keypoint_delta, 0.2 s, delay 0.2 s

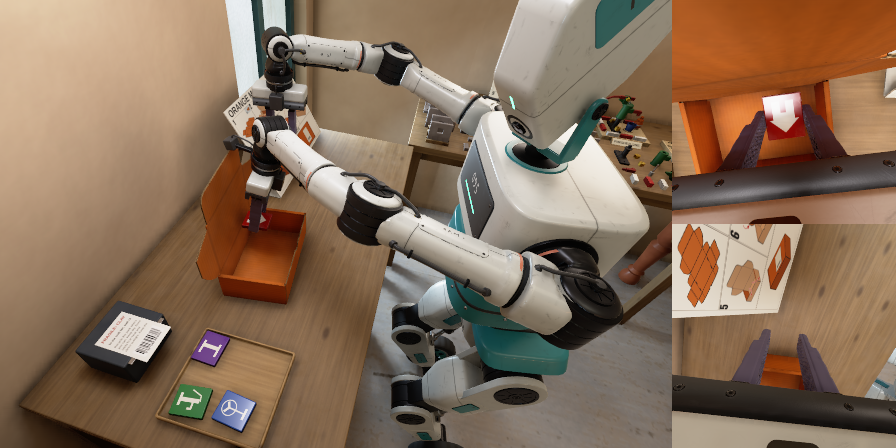R -115 546 845, 0 100 0, 99 0 -13, 40. L -163 638 647, -21 98 3, 13 0 99, 54. Base. Camera 1547, 4 71 71, 100 -6 0

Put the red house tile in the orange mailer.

R500500500500500500500500500 L498544500499500492501500508 B500500500
